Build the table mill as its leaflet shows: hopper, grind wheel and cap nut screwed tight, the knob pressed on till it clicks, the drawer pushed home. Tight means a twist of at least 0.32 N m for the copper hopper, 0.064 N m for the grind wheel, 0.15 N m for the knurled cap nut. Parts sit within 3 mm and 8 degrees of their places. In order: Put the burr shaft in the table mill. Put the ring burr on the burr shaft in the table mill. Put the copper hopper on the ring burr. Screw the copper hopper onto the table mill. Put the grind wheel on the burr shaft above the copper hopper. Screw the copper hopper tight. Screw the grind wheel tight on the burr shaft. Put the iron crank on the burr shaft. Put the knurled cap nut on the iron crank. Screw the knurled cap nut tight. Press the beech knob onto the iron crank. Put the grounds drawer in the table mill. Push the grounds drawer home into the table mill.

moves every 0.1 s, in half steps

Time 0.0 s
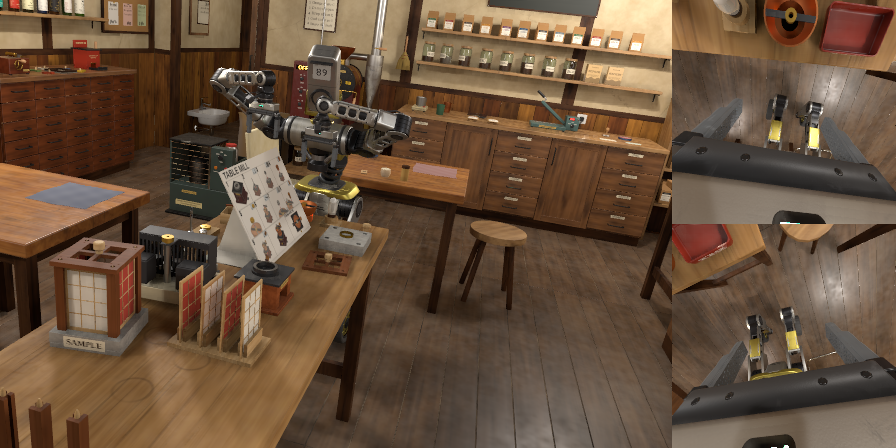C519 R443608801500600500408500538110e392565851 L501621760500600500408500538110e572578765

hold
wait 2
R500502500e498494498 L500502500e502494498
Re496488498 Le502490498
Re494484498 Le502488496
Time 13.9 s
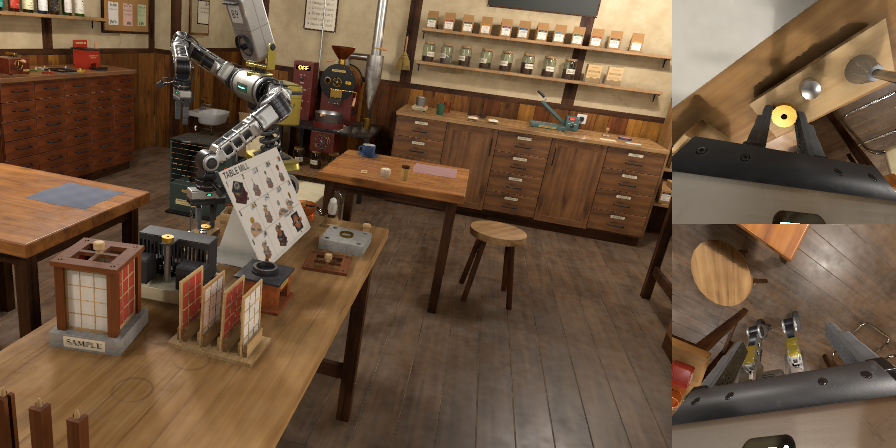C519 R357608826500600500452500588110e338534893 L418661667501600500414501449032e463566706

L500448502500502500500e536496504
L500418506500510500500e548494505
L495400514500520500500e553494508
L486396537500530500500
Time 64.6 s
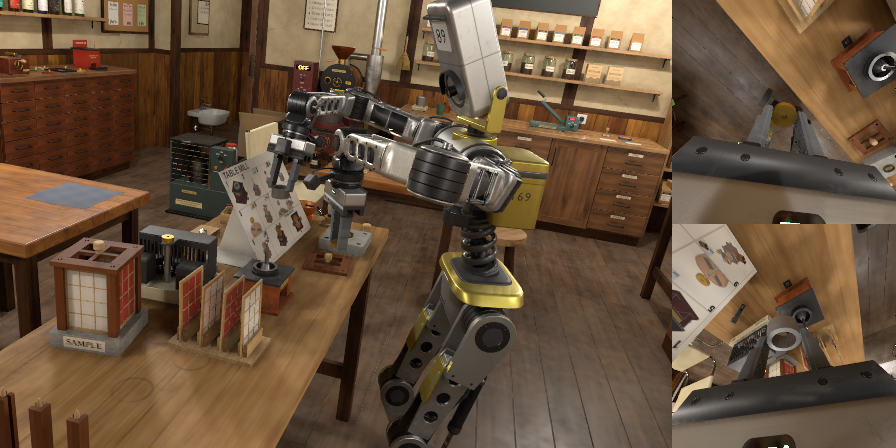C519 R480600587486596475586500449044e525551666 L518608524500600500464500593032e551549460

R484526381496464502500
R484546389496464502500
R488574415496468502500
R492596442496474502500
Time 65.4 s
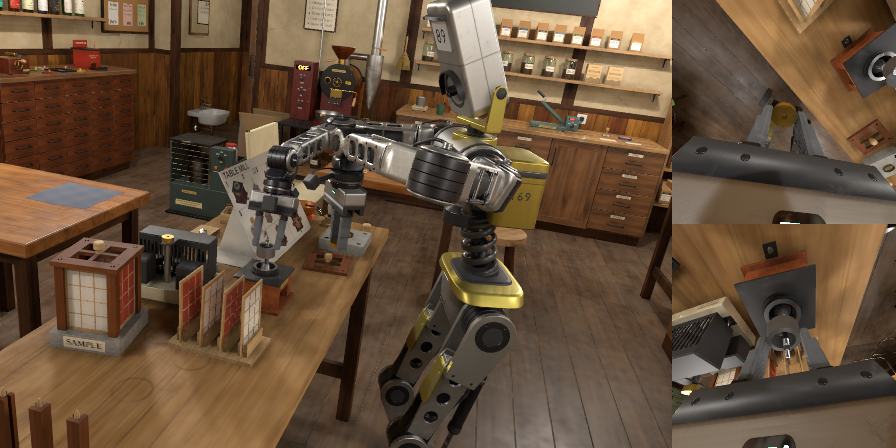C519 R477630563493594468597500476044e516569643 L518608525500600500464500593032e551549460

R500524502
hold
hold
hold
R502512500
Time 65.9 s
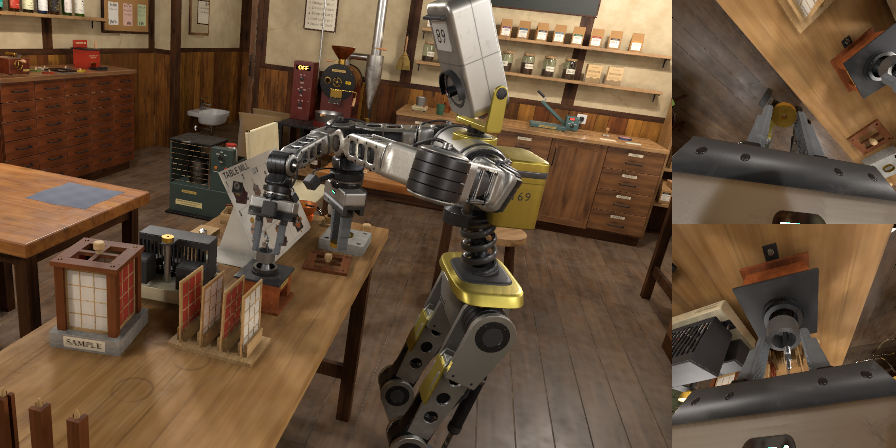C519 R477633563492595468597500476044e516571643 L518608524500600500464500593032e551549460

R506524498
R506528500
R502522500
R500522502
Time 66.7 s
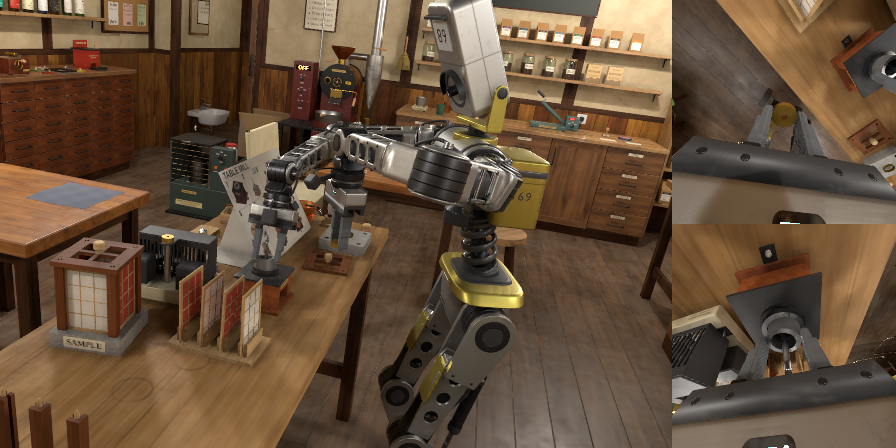C519 R477638563492594467597499476045e516574643 L518608525500600500464500593032e551549460

hold
R502506502
R502488502
R502474500
R502464500
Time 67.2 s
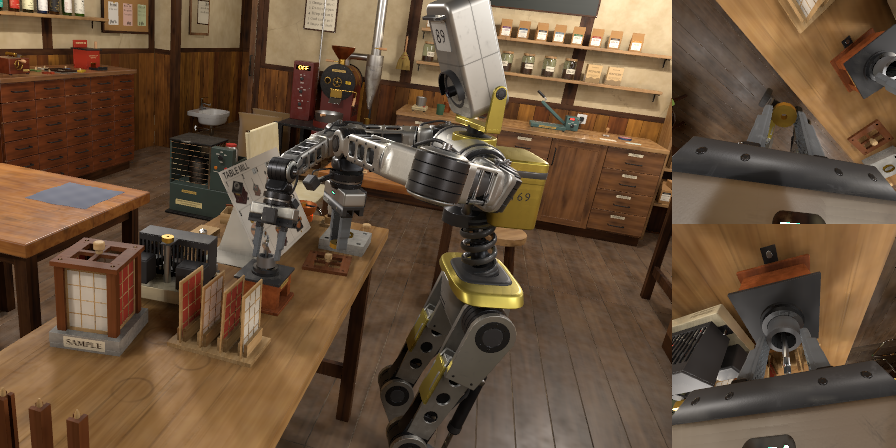C519 R477637563492595468597500476044e516572643 L518608524500600500464500593032e551549460

R502476500
hold
hold
hold
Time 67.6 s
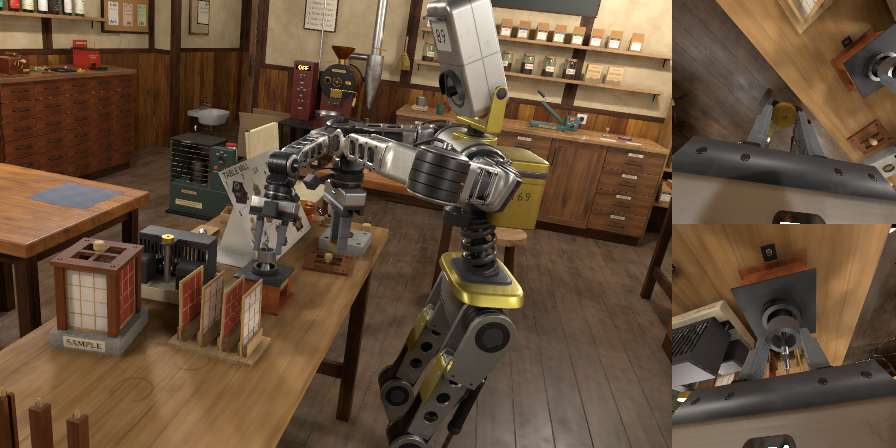C519 R477633563492595468597500476044e516571643 L518608524500600500464500593032e551549460

R500514500
R500526498e500508494
R500530498e500508494
R500524500
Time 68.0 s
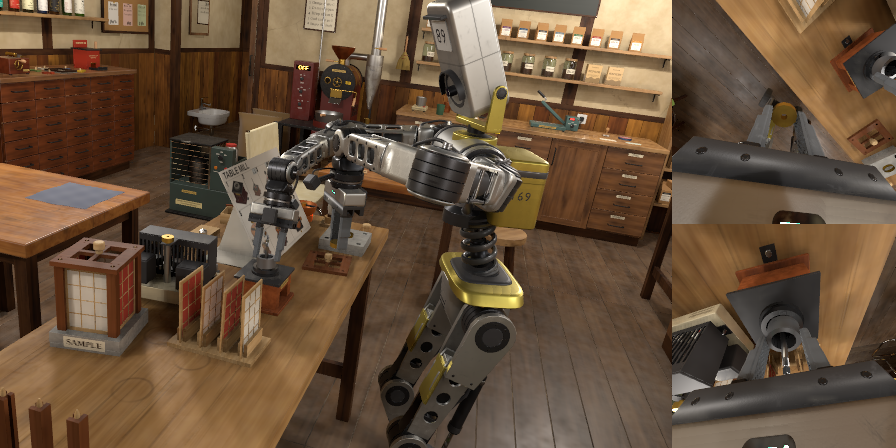C519 R477637563492595468597500476044e516572642 L518608524500600500464500593032e551549460

R500522502
R500528502
R500530502
hold
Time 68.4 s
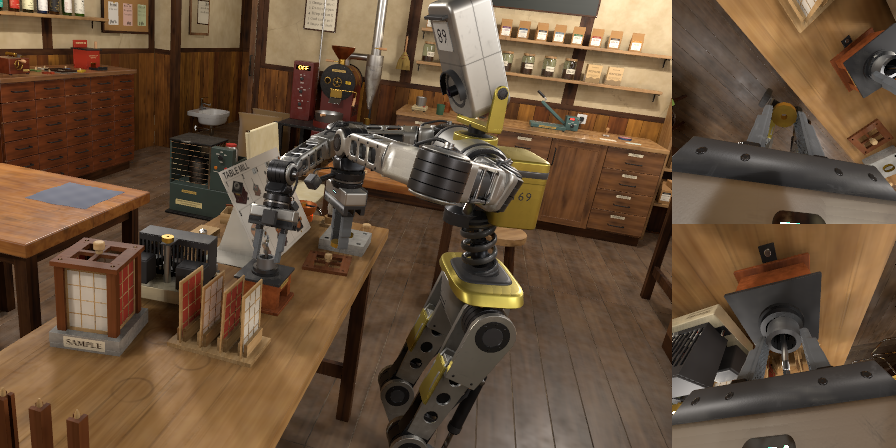C519 R477638563493594467597499476044e516573642 L518608525499600500464500593032e551549460

hold
hold
R498504504
R500486504
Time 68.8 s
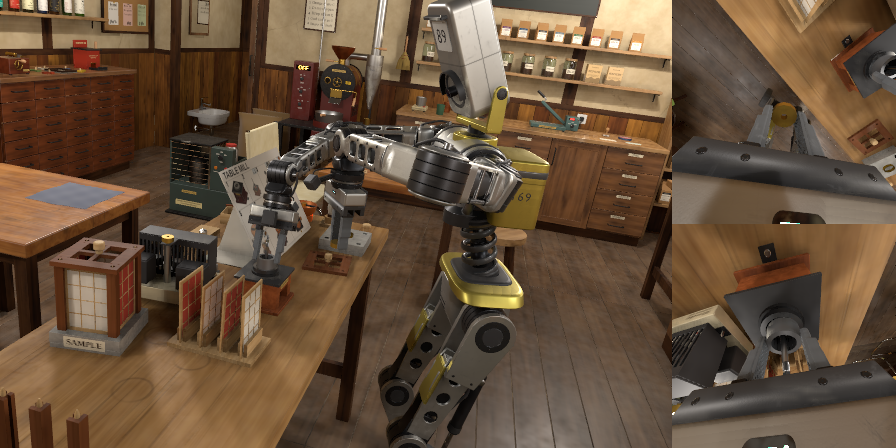C519 R477638563493594468597500476044e516573642 L518608524500600500464500593032e551549460

R500470502
R500462500
R500476500
hold
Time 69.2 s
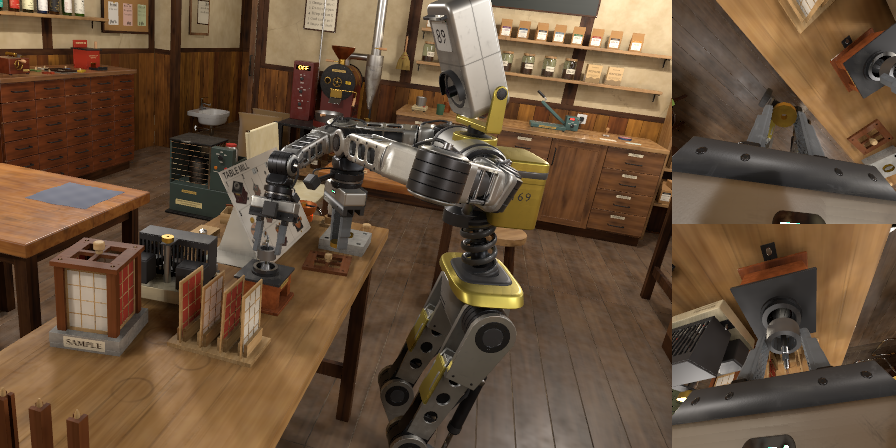C519 R477633563492595468597500476044e516570643 L518608524500600500464500593032e551549460

hold
hold
R500516500
R500532500
R500536500
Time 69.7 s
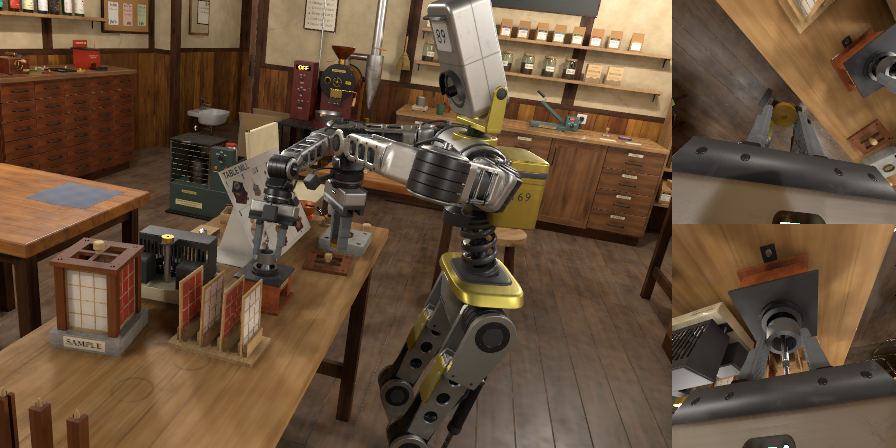C519 R477636563493595468597500476044e516572643 L518608524500600500464500593032e551549460

R500528500
R500524500
R500528500
R500528500
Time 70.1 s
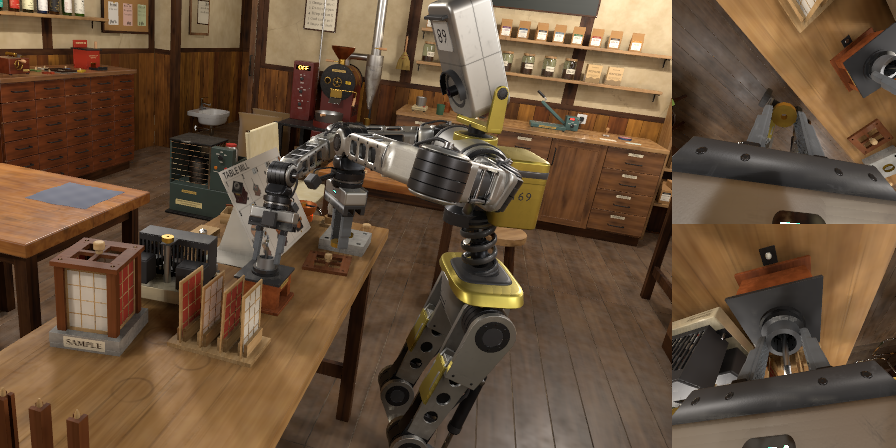C519 R477639563493594467597499476044e516574643 L518608525499600500464500593032e551549460

hold
hold
R500498498
R500478498
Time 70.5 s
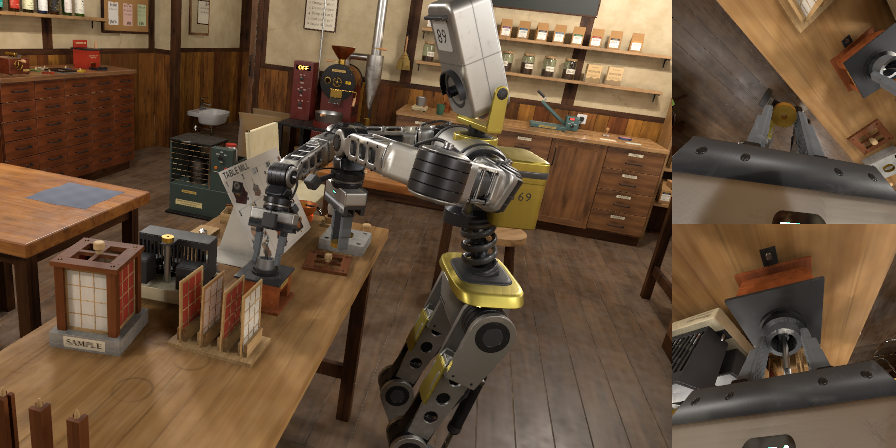C519 R477640563492594468597500476044e516574643 L518608525500600500464500593032e551549460

R500460496
R500446496
R502468502
hold
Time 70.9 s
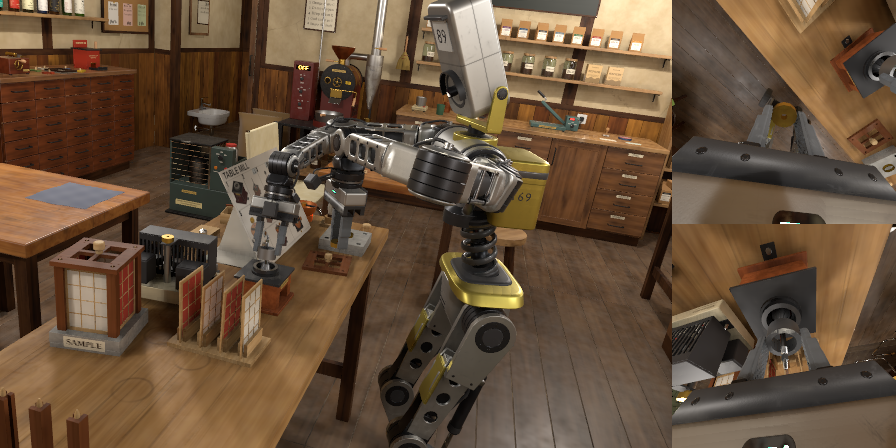C519 R477633563492594468597500476044e516570643 L518608524499600500464500593032e551549460

R500500500
hold
hold
hold
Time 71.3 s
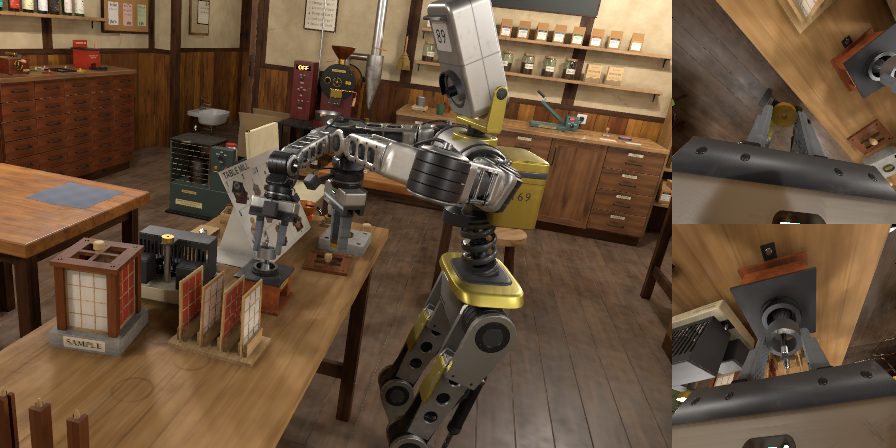C519 R477633563492595468597500476044e516570643 L518608524500600500464500593032e551549460

R500510500502500502500
R500520500504500502500
R500522500504500502500
R500518502504500500500
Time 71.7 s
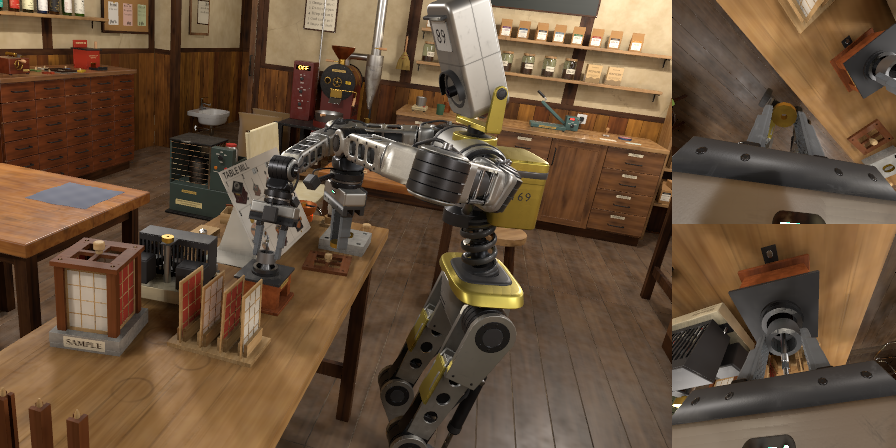C519 R477636563492595470597501476044e516571642 L518608524500600500464500593032e551549460

R500512502
R500508500
R500504502
R502502504
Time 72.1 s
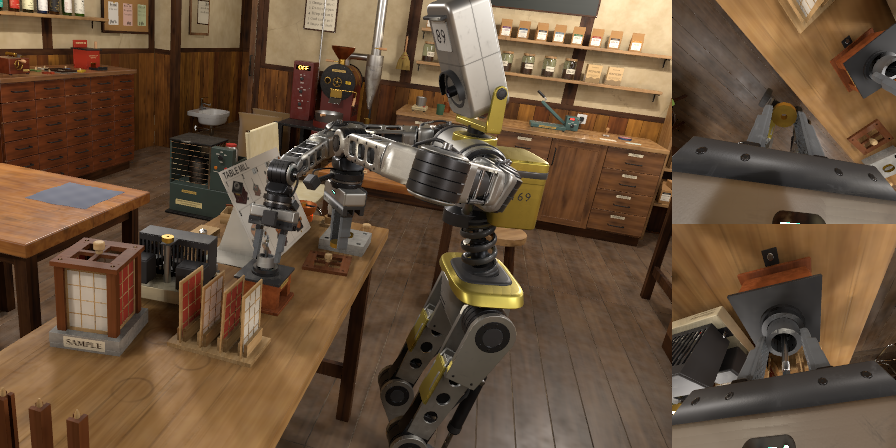C519 R477638563492595471597501476044e516572641 L518608524500600500464500593032e551549460

R502502504508500499500
R500504500514500497500
R500504500520500495500
R500504500518500495500
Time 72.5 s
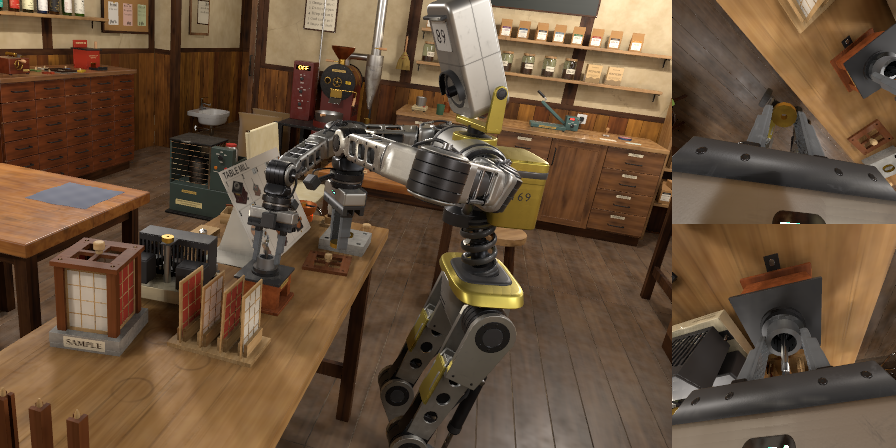C519 R477639563494598480597501476044e515571636 L518608524500600500464500593032e551549460

R500504500510500497500
R500504500
R500506500
hold
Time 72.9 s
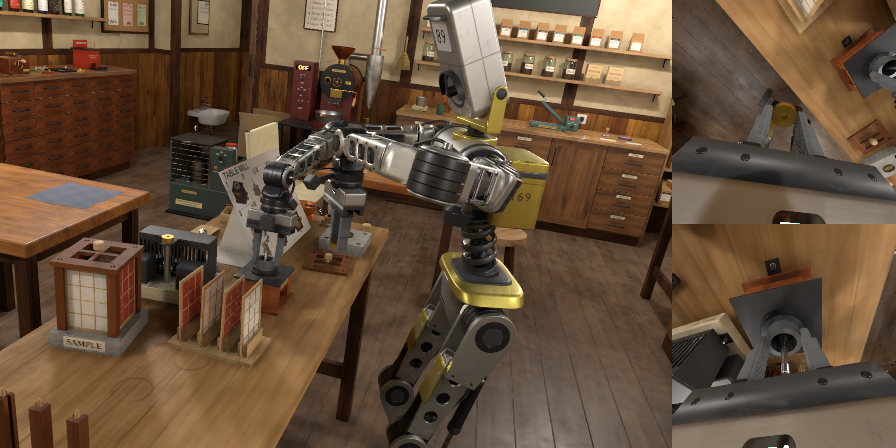C519 R477640563495599484597501476044e515571633 L518608525500600500464500593032e551549460

R500502500
R500500500502500500500
hold
hold
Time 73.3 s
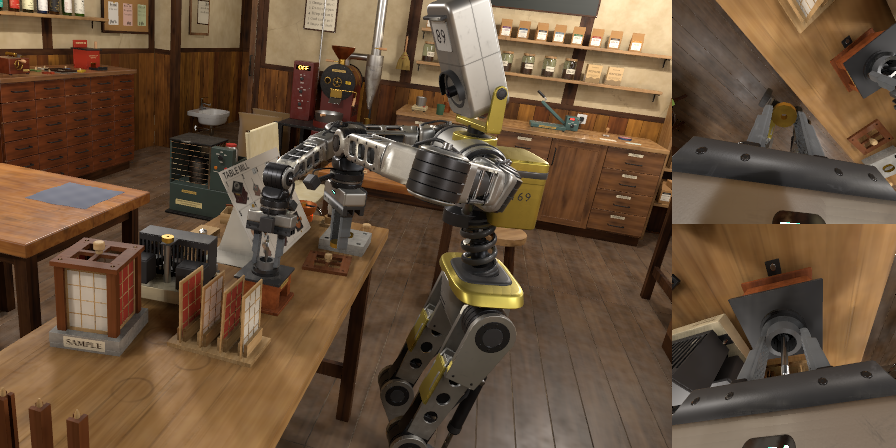C519 R477641563495599485597501477044e515571633 L518608524500600500464500593032e551549460

R500500500500500500522
hold
hold
hold
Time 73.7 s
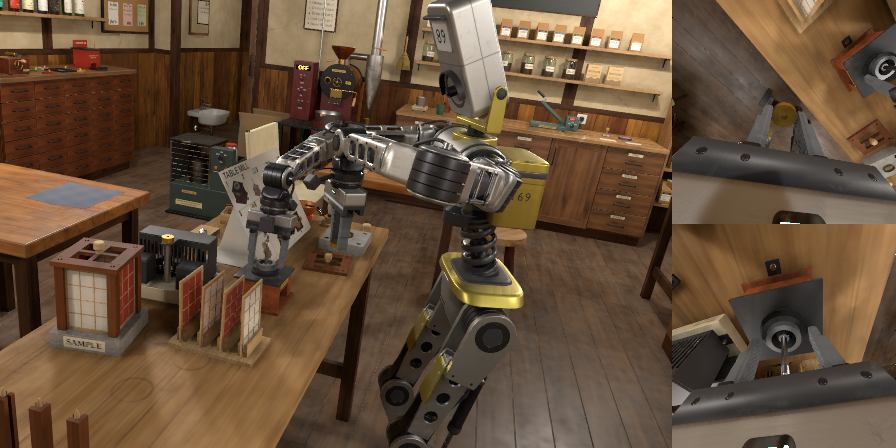C519 R477641563495599485597501477066e515571633 L518608524500600500464500593032e551549460

hold
hold
R500476500
R500448500
R500414500
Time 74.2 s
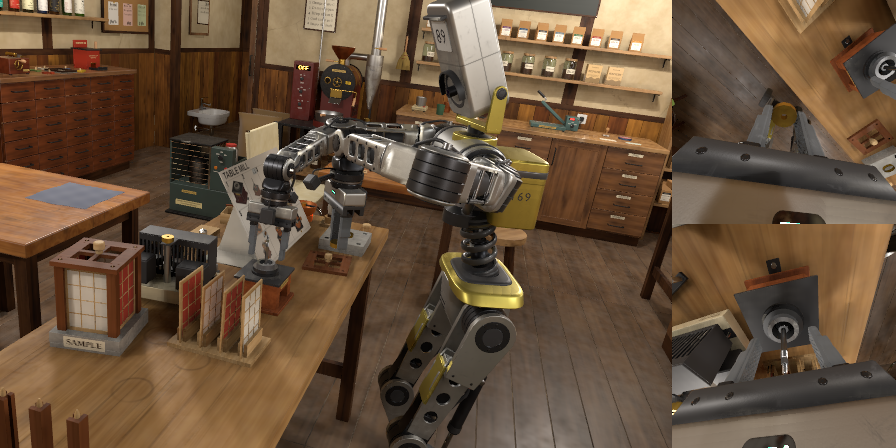C519 R477636563495599485597501477066e515569633 L518608524500600500464500593032e551549460

R502398506500500500540
R508404534500496500540
R515426569502492500540
R521456601504490500514e519468595
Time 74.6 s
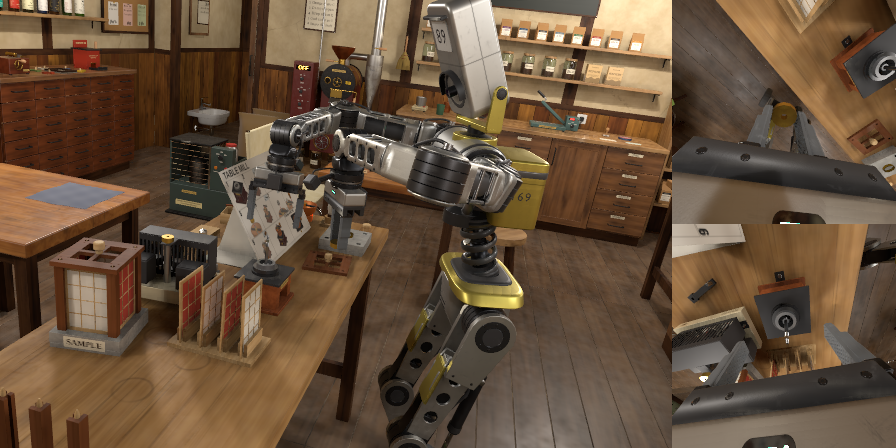C519 R479616570495599485598502479106e516559642 L518608524500600500464500593032e551549460

R526480618504490500500e530480612
R529496626504488500500e538494614
R529502628504488500500e548498611
R529502628504488500500
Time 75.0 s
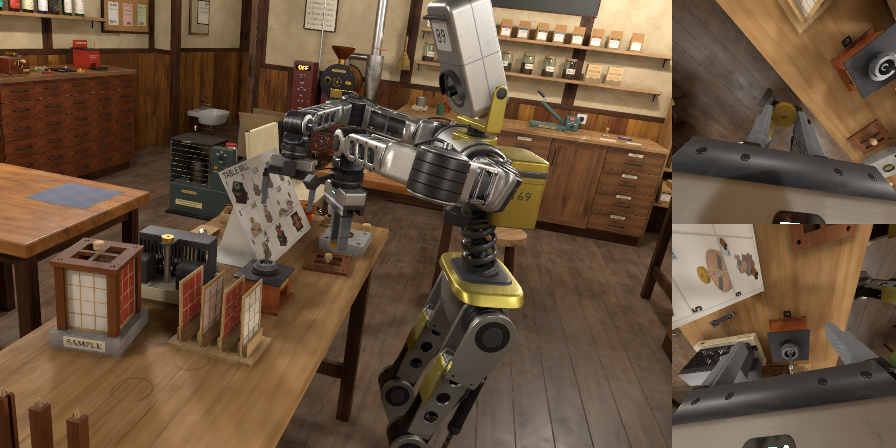C519 R486613600495599487599503488110e524556666 L518608524500600500464500593032e551549460

R529502628504488500500
R529504628506488498500
R529504628506490498500
R529502628504490500500
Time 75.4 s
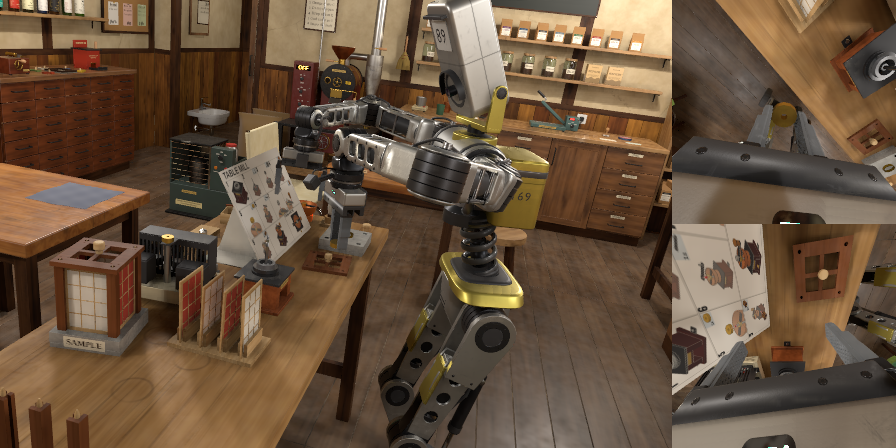C519 R492614627496599490600503497110e538558685 L518608524500600500464500593032e551549460

R529502628504488500500
R529502628504488500500
R529502626504488498500
R527500626504488498500
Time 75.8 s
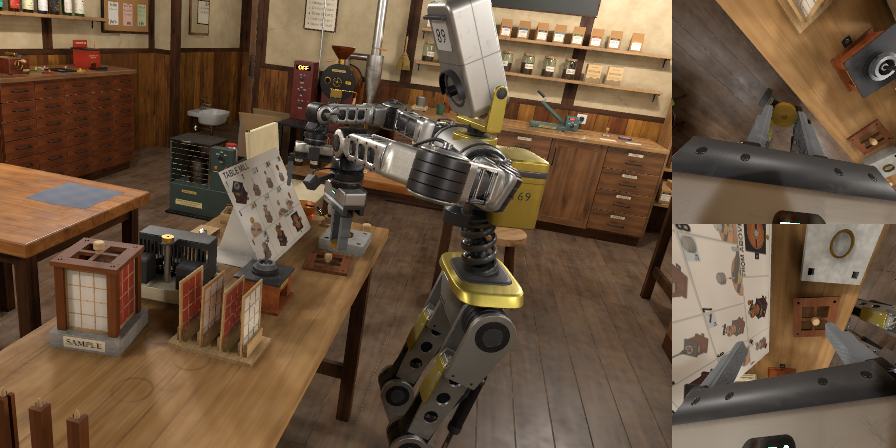C519 R498614654498600491600503506110e557561698 L518608524500600500464500593032e551549460

R525500627506490500500
R525502629506490500500
R523502629504488500500
R519500629504488500500
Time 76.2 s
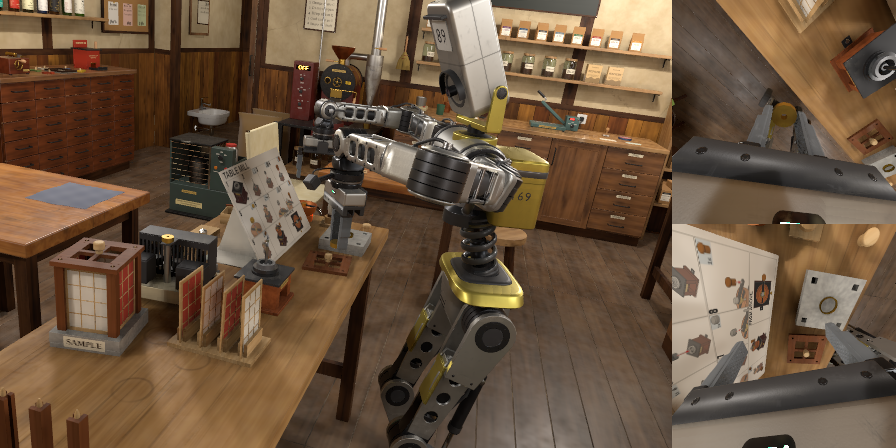C519 R503614681498600494599503514110e572563704 L518608524500600500464500593032e551549460

R517500627504488500500
R515502627504488498500
R509508628504488500500
R498524622504488500500
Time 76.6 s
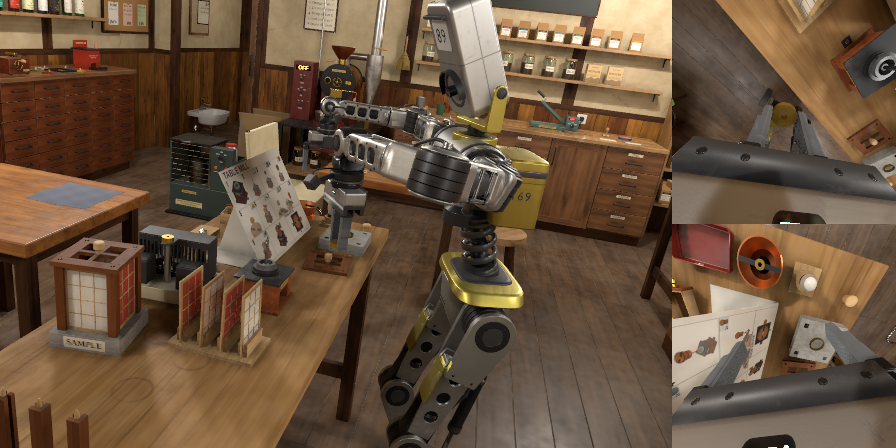C519 R506615705499600495598502522110e578564705 L518608524500600500464500593032e551549460

R488546613506488500500
R470574590506488500500e449498489 Le500502500
R458594565504490500500
R453596539504490500500
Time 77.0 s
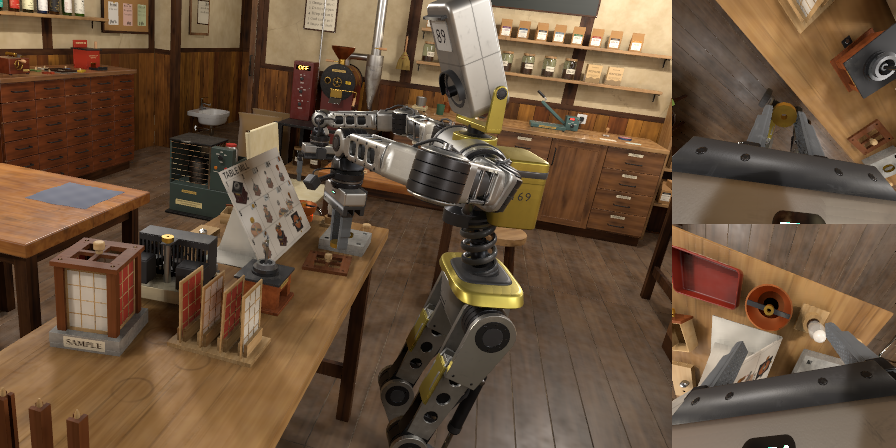C519 R500631726500600498595501530110e569565703 L518608524500600500464500593032e551549460

R455594519506490500500
R462570507504492502500
R474546500502496502500
R486522499
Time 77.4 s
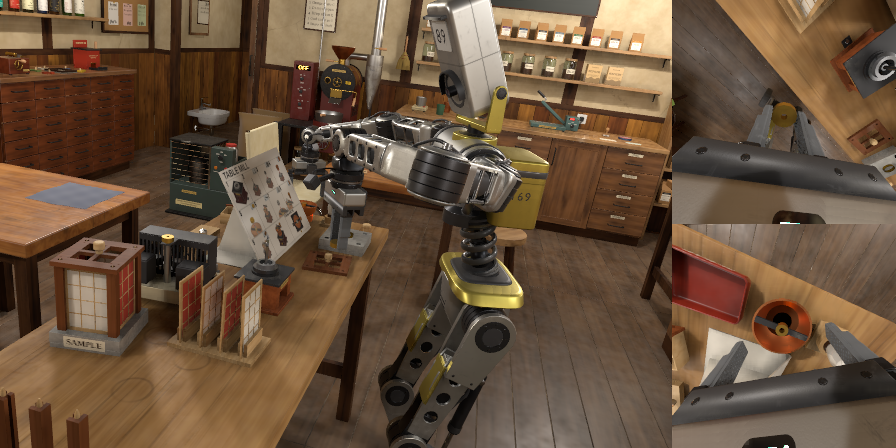C519 R494644728500600500594500535110e556570698 L518608524500600500464500593032e551549460

hold
hold
R500500498
hold
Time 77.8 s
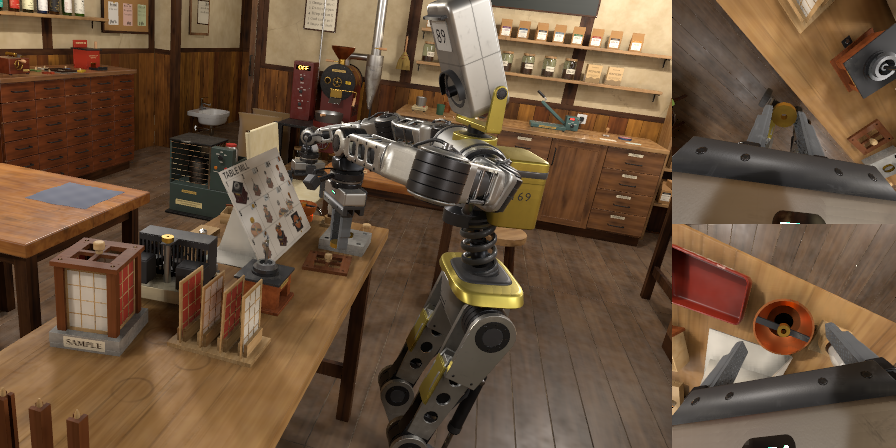C519 R493645728500600500594500535110e556570698 L518608524500600500464500593032e551549460

hold
R500524500
R500548500
R500554500
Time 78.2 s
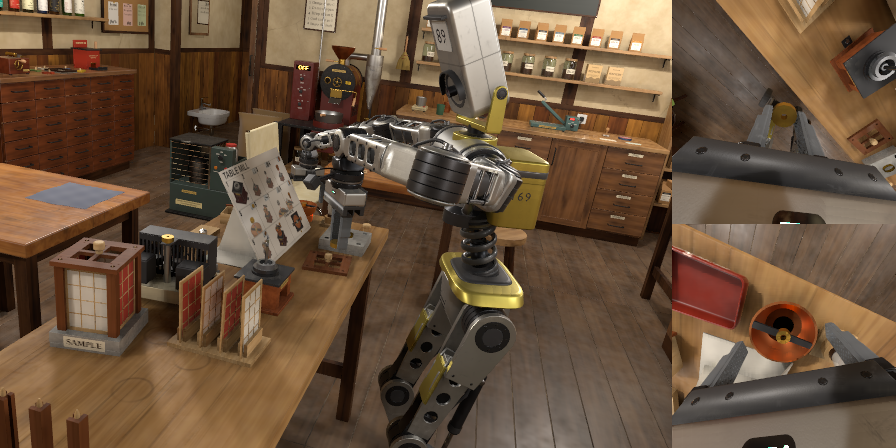C519 R493651728500600500594500535110e554572697 L518608524500600500464500593032e551549460

R500540500
R500522500
hold
hold
